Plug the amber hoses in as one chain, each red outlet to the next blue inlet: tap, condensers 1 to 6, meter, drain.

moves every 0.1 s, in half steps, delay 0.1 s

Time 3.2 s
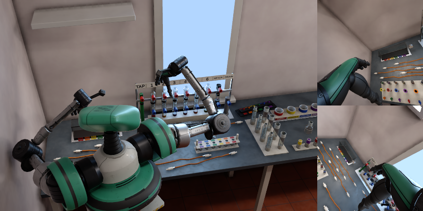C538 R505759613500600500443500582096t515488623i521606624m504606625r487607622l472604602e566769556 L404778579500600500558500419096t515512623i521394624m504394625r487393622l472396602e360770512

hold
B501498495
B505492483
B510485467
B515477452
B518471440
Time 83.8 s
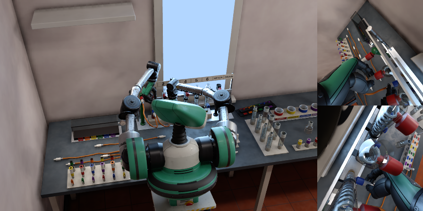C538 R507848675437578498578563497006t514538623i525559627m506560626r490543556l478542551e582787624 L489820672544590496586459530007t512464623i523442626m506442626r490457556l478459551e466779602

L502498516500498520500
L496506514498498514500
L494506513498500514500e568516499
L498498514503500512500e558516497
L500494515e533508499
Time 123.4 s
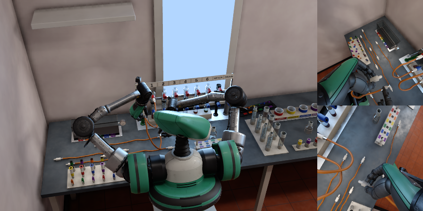C538 R500833613433574507574567511007t515533624i523555625m506555625r490542556l478542551e589753587 L479796605539586533588455513009t514470625i525447626m506446625r490457556l478458551e417760544

R496482505523490493500 L523538503484506512500
R497486503515494496500 L514524502490504509500
L508512501
hold
R500500500500500500500 L500500500500500500500
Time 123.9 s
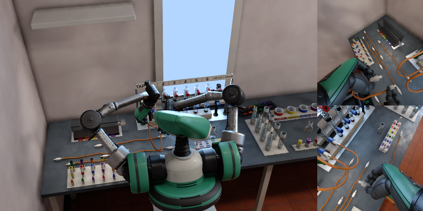C538 R499830614435575512576561522007t515533624i523555625m506555626r490542556l478542551e587749584 L482803605533591524592463514009t514470625i525447626m506446625r490457556l478458551e422759550

hold
B500499500
B504493500
R501498498 B511481500
B519467500
B524456500
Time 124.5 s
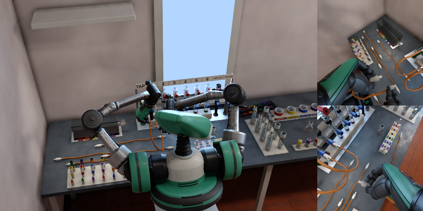C538 R504830618436576513576561522007t515533624i523555625m506555626r490542556l478542551e593749590 L487802609534591524591462514009t514470625i525447626m506446625r490457556l478458551e428759555

B528450500
B529449500
R499498497500498500500 L499498497 B527453500
B522460500
R495498496t501520493i499491496m499490494r500501500 B516471500
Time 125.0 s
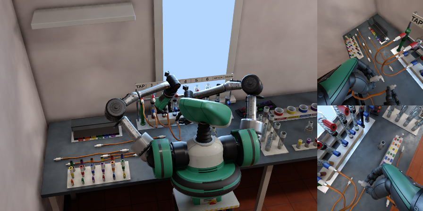C538 R528831638435575512576562522007t515533624i523555625m506555626r490542556l478542551e615749608 L511803629533591524592463514009t514470625i525447626m506446625r490457556l478458551e450759573

B509484500
hold
hold
hold
hold
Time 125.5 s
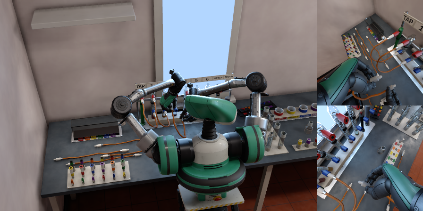C538 R530830640435575512576561523007t514533624i524555625m506556625r490543556l478542551e618749611 L513803631534591524592462514009t514470625i525447626m506446625r490457556l478458551e454759576

hold
hold
hold
Rt503520493i498492497m499489494
hold
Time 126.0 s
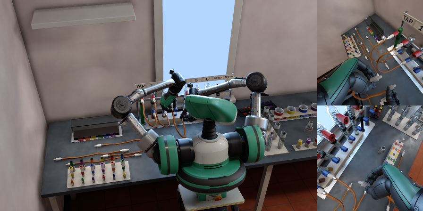C538 R531830640435575512576561522007t514533624i524555625m506556625r490543556l478542551e619749611 L514803631534591524592463514009t514470625i525447626m506446625r490457556l478458551e454759576

hold
Ri498493498m500495499
Rt502510496
R500500500t500494503i501502501m501503503r500497510l501497508 L499500502
R499508506498500499500t500497503i501500501m501501502 L499506508498498499500
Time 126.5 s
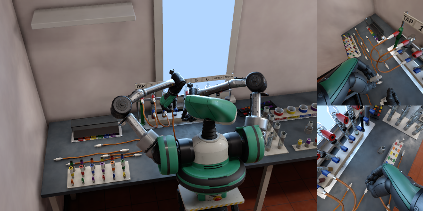C538 R531830640435575512576561522000t515542622i523550624m506550624r490541559l478541553e619749611 L514803631533591524592463514009t513470625i525447626m506446625r490457556l478458551e454759576

R497516516494502499500t500499502 L496516520495496498500
R495530531487504499500t500503501l500500502 L492530538488492497500
R494542543482506496500t500502500m500499500 L487542555485490495500
R494552554480506496500t501511496i498495498m499495497r500501498l500501499 L485550568483488495500
R491552560479506497500m499495497r500500497l501500497 L482550575483488495500
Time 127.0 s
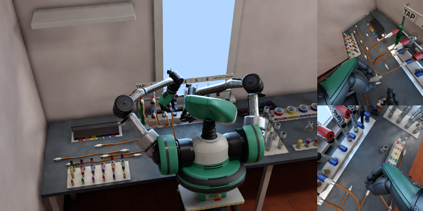C538 R530839649437578505578562512000t515542624i524551625m506550625r490540566l478539559e615758618 L511811642535592517589462525009t514470625i525447626m506446625r490457556l478458551e457764584

R490544563481504498500t500503499i499498499m500498499r500500497l501501497 L483542578484490497500
R489534561486502498500r500500497 L485534574488494497500e538518543
R489522554490502498500r500500497l500500498 L487522564492496499500
R491512544494502499500r500501498l500500498e483544519 L490512552495498498500
R494506533496500500500 L493506536
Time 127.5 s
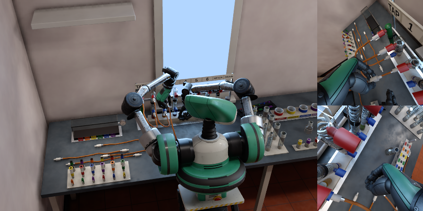C538 R527847663439579497579561503000t515541624i523550625m506550625r490540561l479540555e608768624 L508819659536593508587463534009t514470625i525447626m506446625r490457556l478458551e465768593

R497504521498500499500 L497502523500500500500
hold
L500498500
R500498500 L501498498500500500500
hold
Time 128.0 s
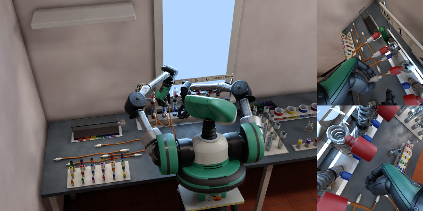C538 R527848667439579496579561502000t515541624i523550625m506550625r490541561l479540554e606773626 L507820663537593507586463534009t514470625i525447626m506446625r490457556l478458551e469770596

R500500500 L500500500
hold
hold
hold
hold
R501498494t500503499i500498500 L502498496
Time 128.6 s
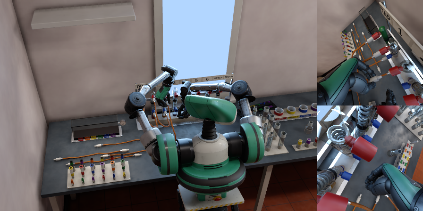C538 R527848667439579496579561502000t515541624i523550625m506550625r490541561l479540554e606773626 L507820663537593507586463534009t514470625i525447626m506446625r490457556l478458551e469770596

R503498488t500497500i501505501m500505500r500500501l500500502e511508505 L502498490
R504498480t500486501i501515501m501516501r500499503l500500503e522510505 L504498480
R506500472t500480500i500521500m501520500r500498503l500500503 L507500470
R507498464m500517500r500499503 L508498462e484484482
R508500458r500500502l500500502 L508500458e486476476
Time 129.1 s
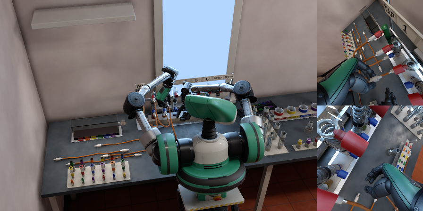C538 R528848662439579496579561502026t515526625i524567626m507567625r490539564l478540557e610774626 L508820658537593507586463534009t514470625i525447626m506446625r490457556l478458551e466768593

R508498462t500497500m499503500 L506498461e486478476
R507498468r500501501 L506500467
R505500478l501499501 L503500477
R502500486 L502498486
hold
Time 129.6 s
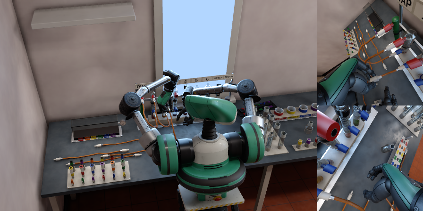C538 R529848654439579496579561502037t515521624i524572626m506573625r490540566l479539560e614771626 L510820650537593507586463534009t514470625i525447626m506446625r490457556l478458551e462765589

L501500498
hold
R501500498
hold
R501498498 L501498498
R502494495 L501496498
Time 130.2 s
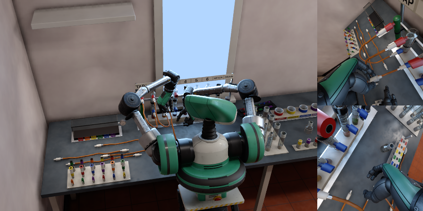C538 R529848653439579496579561502037t515521624i524572626m506573625r490540566l479539560e614771625 L510820650537593507586463534009t514470625i525447626m506446625r490457556l478458551e462765589

R507492488 L501492498
R517484477 L500486500
R523478468 L501480498503500499500
R525474463495502502500 L502474496505502498500
R527474464488506503500 L502472496505502498500
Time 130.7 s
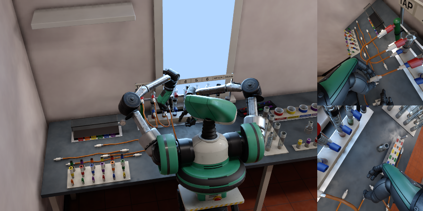C538 R534844647438579495579562501037t515521624i524572626m506573625r490540566l479539560e620768624 L510816649538592509586462533009t514470625i525447626m506446625r490457556l478458551e462764588

R526474472481508505500 L502468496506504496500
R522478479473510506500 L502464496510504493500
R518482484468514508500 L501458494512504492500
R517482486466514509500 L501454492515506491500
R516482488464514508500e523518502 L503450493517508490500
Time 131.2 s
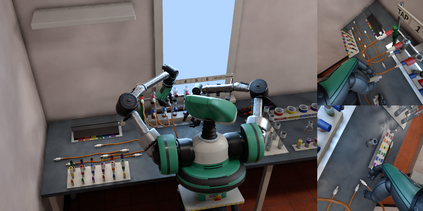C538 R539838641432572484574564478037t515521624i524572626m506573625r490540566l479539560e629771623 L510806648543589516585454526009t514470625i525447626m506446625r490457556l478458551e458762583

R516482488464516508500 L503448493520508489500
R516482488466516509500 L502442490523508488500e474490460
R514482489466514509500 L503440488524510484500e475490458
R516484489466514509500 L503438488525512483500
R516486489466516509500 L503440488527512483500
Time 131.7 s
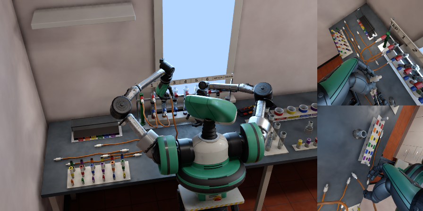C538 R543833637424559473563557448037t515521624i524572626m506573625r490540566l479539560e635777623 L512791646556578529580440507009t514470625i525447626m506446625r490457556l478458551e452760574

R514486489466516509500 L503442488530512482500
R515486487464514508500 L505444489532512481500
R515486487466514509500 L505444489532514481500
R514486489466516509500 L503444488530514481500
R516484488466516509500 L503444488530512481500
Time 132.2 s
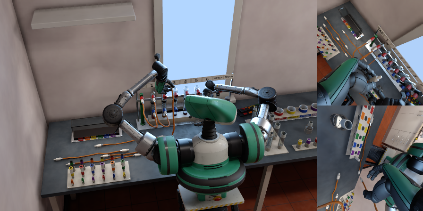C538 R546828634416543468550542424037t515521624i524572626m506573625r490540566l479539560e642784622 L513775644571557541568430480009t513470625i525447626m506446625r490457556l478458551e443764564

R516484488466514509500e526520492 L505444489532512481500
R515486487466514509500e526518490 L507444490531514483500
R515486487466516509500 L505446489530514482500
R515484485466516509500 L504448491530512481500
R518480484466514509500 L504446491530512481500
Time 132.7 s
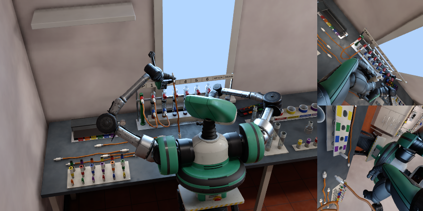C538 R550824631408526470536519408037t515521624i524572626m506573625r490540566l479539560e650789619 L515759641583532545553429453009t513470625i525447626m506446625r490457556l478458551e437770556

R519478482468512508500 L504450491530512482500e486516472
R519480482474510508500 L506456492526512485500
R515484487482508505500 L506458492524510486500
R509490491488506503500 L504462495521508487500
R503494497 L502466496518508488500
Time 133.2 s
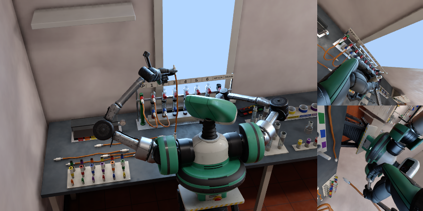C538 R554819627405515474527501404037t515521624i524572626m506573625r490540566l479539560e656793615 L516747639590510542538437433009t513470625i525447626m506446625r490457556l478458551e435774551

L502472495517508490500
R500500500 L502476495515506491500
L502478496513504490500
L503480497510504493500
L503486499509504495500
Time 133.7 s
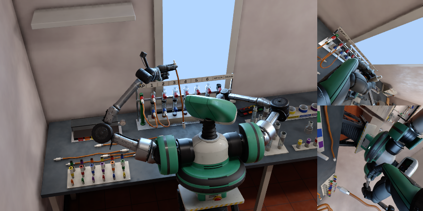C538 R554819627405514474526500404037t515521624i524572626m506573625r490540566l479539560e657793615 L517740638593498537530443423009t513470625i525447626m506446625r490457556l478458551e433777550

L501490498
L501494498503502497500
hold
L500498500
hold
